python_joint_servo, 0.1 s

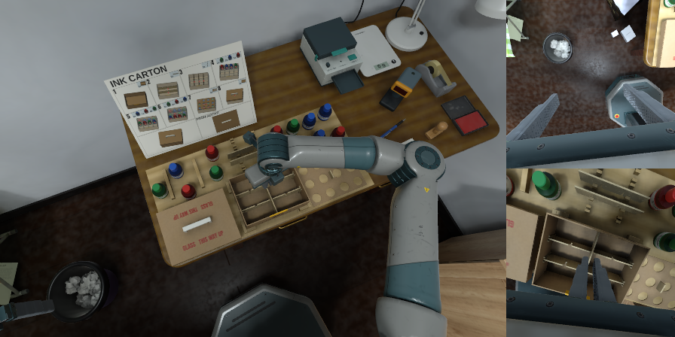R joints 80 49 -78 112 -95 96 59, 559 -256 109, 0 0 -100, 7 -100 0, 10. L joints 106 65 -81 113 106 -108 50, 498 392 300, 0 0 -100, 0 -100 0, 128. Torso joints 604. Base. Camera 358 -89 993, 28 -16 -95, -48 -88 1
right.servo_j([1.394, 0.847, -1.367, 1.961, -1.655, 1.679, 1.031])
right.gripper.move(0.010)
left.servo_j([1.847, 1.142, -1.417, 1.969, 1.843, -1.893, 0.880])
left.gripper.move(0.128)
torso.move(0.604)
base.move(0.000, 0.000, 0.000)

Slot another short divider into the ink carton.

right.servo_j([1.414, 0.826, -1.365, 1.895, -1.645, 1.690, 0.787])
